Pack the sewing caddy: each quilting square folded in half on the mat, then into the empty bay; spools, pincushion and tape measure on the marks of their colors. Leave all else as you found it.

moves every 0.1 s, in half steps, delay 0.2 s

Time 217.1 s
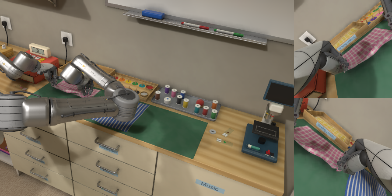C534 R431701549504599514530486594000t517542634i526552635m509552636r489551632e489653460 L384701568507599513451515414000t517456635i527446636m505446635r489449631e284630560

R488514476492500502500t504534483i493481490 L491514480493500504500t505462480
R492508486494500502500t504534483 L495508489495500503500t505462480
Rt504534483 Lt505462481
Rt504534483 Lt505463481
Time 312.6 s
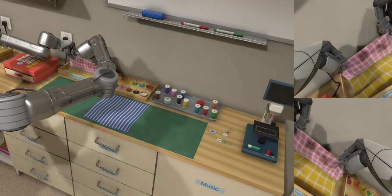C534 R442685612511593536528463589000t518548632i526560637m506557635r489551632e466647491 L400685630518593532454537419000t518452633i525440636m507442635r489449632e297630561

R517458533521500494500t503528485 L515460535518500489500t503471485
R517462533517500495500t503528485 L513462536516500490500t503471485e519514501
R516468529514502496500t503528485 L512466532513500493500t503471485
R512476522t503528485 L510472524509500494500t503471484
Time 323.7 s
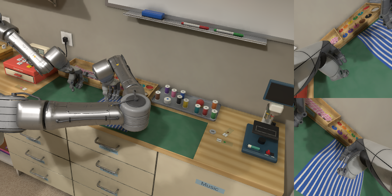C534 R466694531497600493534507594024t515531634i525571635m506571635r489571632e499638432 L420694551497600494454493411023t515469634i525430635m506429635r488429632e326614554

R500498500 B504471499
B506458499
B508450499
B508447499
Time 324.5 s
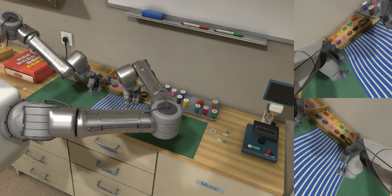C534 R496694523497600493534507594024t515531634i525571635m506571635r489571632e530638424 L451694543496600494454493412023t515469634i525430635m506429635r488429632e358614546

hold
B500500500
R498502499 L498502499
R503510497 L501510498
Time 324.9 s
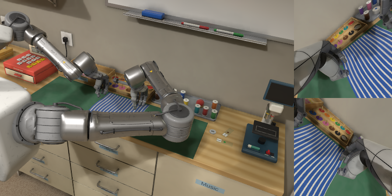C534 R499694522498600493534507594024t515531634i525571635m506571635r489571632e532638423 L453694542497600494454493412023t515469634i525430635m506429635r488429632e360614546

R497516497 L496516501500498500500
R489518499 L488518503
R487522499499502498500 L486522504500498500500
R490524501 L488526503500498500500
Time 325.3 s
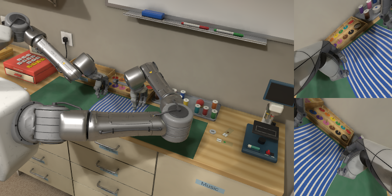C534 R500697521497600493534507594024t515531634i525571635m506571635r489571632e533640423 L454697542497600494454493411023t515469634i525430635m506429635r488429632e360616546

R494526500 L494528502
R498526499 L496528499
R498526499 L496526499
R496522499 L498524499
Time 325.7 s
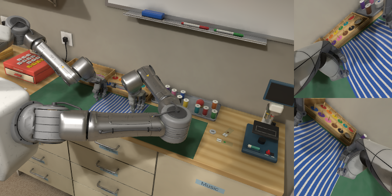C534 R498702522498600493535507593024t515531634i525571635m506571635r489571632e532643424 L452702543497600494455493411023t515469634i525430635m506429635r488429632e360621547

R496516499 L498518499e508510498
R498512499 L498510499
L498504499
L498500499
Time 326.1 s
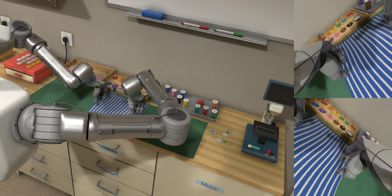C534 R498707522498600493535507593024t515531634i525571635m506571635r489571632e532645425 L452707543497600494455493411023t515469634i525430635m506429635r488429632e361623547

hold
hold
R499500498502500499500 L498500499
R499502498 L498502499500498500500
hold
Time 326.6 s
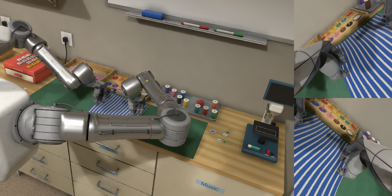C534 R498708521498600494535506594024t515531634i525571635m506571635r489571632e532645424 L452708543497600494455493411023t515469634i525430635m506429635r488429632e361623547

Li500499501
Lm501501500
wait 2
R497502497 L497502497i501499500
R497502495 L497502495m499499500
R496502491m500499500 L494502491
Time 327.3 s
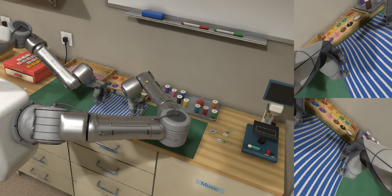C534 R498708521498600494535506594023t515531634i525571635m506571635r489571632e532645424 L452708543497600494456493410023t515469634i525430636m507430635r488429632e361623547

R493502487 L493502487
R492502486i500498500 L494504485
R492502486i500495500 L494504485
R492504484m500501500 L492504484i499504499
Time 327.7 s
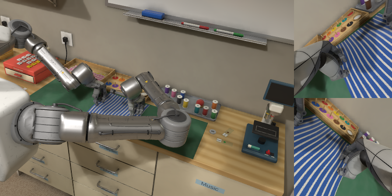C534 R498708520498600495535506593025t515531634i525575636m506570635r489571632e532645423 L451707541497600494456494410025t515469634i526426636m506429635r488429632e361623547

R492504484i500493499 L492504484i499505499
R492504484i499491498 L492504484i499507499
R492504486i499491498 L492504486
R493504489 L493504487i499508499
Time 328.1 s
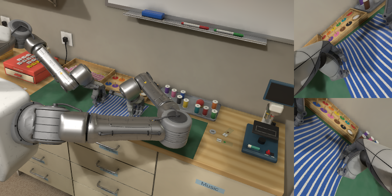C534 R497707517498600495535505593024t515531634i525573636m506571635r489571632e533644421 L450707539498600494456494410026t515469634i525426636m506429635r488429632e361624547

R494502491i500495499 L494504491
L494504493i499507498
Rm500499500
Ri500501500
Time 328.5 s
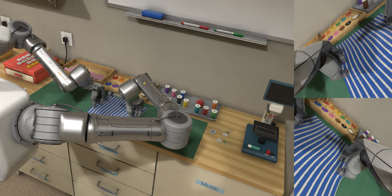C534 R496708516498600495535506593023t515531634i525568635m506571635r489571632e533644420 L450708537498600494456494410024t515469634i525429636m506429635r488429632e361624547

Ri500504500 Li501500500m500501500
Rt500498500i500506500m500500501r500502500 Lt500503500i501494501m500499500r500497500
R497500497t499497500i500506500m500501500 L496500499i501493501
R497498497500500500500 L496496499500500500500i500495501m500498501
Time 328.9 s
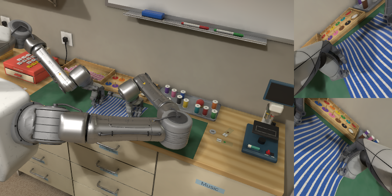C534 R496708516498600494535506594024t515531634i525569635m506572635r489572632e533644420 L450708537497600494456493411023t515469634i525432635m506428635r488429632e361624547

R497494497502500499500i500502501 L498494499501500498500i500496501
R497492497504500499500 L497492497503500497500
R497494495 L494494493504500499500
R496496491503500497500 L494496491504500499500
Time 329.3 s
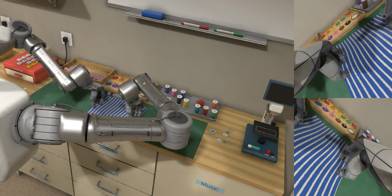C534 R496707515498600495535505594029t515528634i525574635m506573635r489573632e533644419 L450707537498600495456494411029t515472634i525427636m506426636r488426632e360623547

R493498489505500497500 L495500489503500497500m500501500
R491498490 L495500489503500497500
R494500491502500499500 L496502491504500499500
R497504495502500499500 L496504493
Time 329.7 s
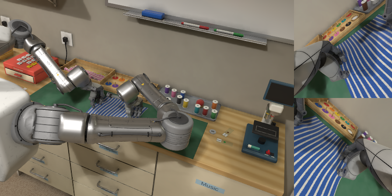C534 R495707514500600498535502594029t515528634i525574636m506573635r489573632e533643418 L449707535499600497456497410029t515472634i525426636m506427636r488426632e360624547

R497506497 L497506497
R498504499 L498504499
Lm500499500
hold
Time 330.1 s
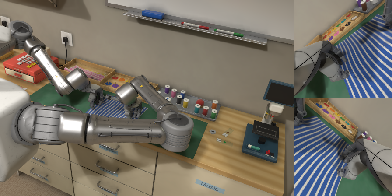C534 R495708513500600500535500594029t515528634i525573636m506573635r489573632e533644417 L449708534500600499456499410029t515472634i525427636m506427635r488426632e361625547

hold
L498498501i500501500
L498496501
L499496502
L499496504i500499500
L500498506i500499500
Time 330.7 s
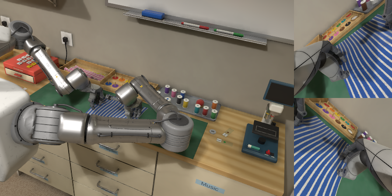C534 R495708513500600500535500594029t515528634i525573636m506573635r489573632e533644417 L449708535499600499456499410029t515472634i525428636m506427636r488426632e361625547

L501498504
R498502499 L501502502
L498504501e504498499
hold
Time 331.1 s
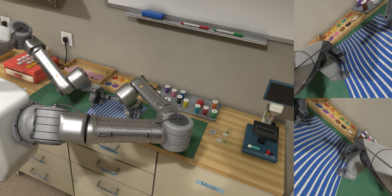C534 R495708513500600500535500594029t515528634i525573635m506573635r489573632e533644417 L449708536499600499456499410029t515472634i525427636m506427636r488426632e361625547

hold
Ri500500499
hold
Rt500501500i500498500m500499500r500497500 Lt500499500i500502500m500502500r500502500
Rt501504500i500497500m500496500r500494500 L498502499500500500500t501496500i500505500m500505500r500506500
hold
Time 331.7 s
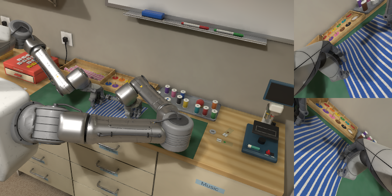C534 R495708513500600500535500594028t515528634i525573635m506573635r489573632e533643417 L449708536500600499456499410029t515472634i525427635m506427635r488426632e361624547

Ri500496500m500495500r500496500 Lt501496500i500506500m500505500r500506500
Rt501505500m500495500 Lt500497501m500503500r500503500
Ri500497500 Lt500497500i500502499
Rt501505500i500497500 Lt500499500i500505499r500502500
